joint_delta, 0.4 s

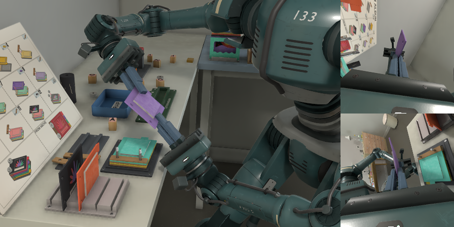R joints 58 65 -57 110 -50 69 -2, 391 -153 176, -13 83 -53, 51 -40 -76, 7. L joints 38 19 -94 91 61 65 49, 373 -91 125, 43 -59 69, -55 43 71, 2. Torso joints 344. Base. Camera 753 637 517, -45 -79 -42, -87 48 2

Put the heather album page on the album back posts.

R500500500502500498501517 L500500500500502498500498 B500500500
